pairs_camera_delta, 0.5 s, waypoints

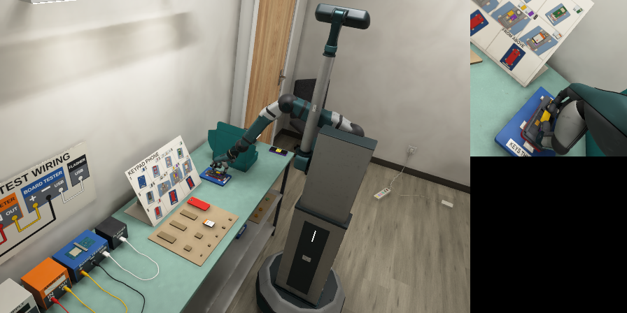R -96 96 1860, -12 88 46, -90 -29 32, 10, tips 17 29 106, 18 65 108, 6 44 67. Base. Camera 1150, 9 -83 -55

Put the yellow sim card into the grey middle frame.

position x=+0 y=+6 z=+4 rotation rx=+0.3 ry=+0.0 rz=+0.3 grip=-3 thumb thumb_x=+0 thumb_y=+2 thumb_z=+0 index index_x=+0 index_y=-3 index_z=-1 middle middle_x=+0 middle_y=+0 middle_z=+0 | base forward=+0 left=+0 turn_left=+0.0
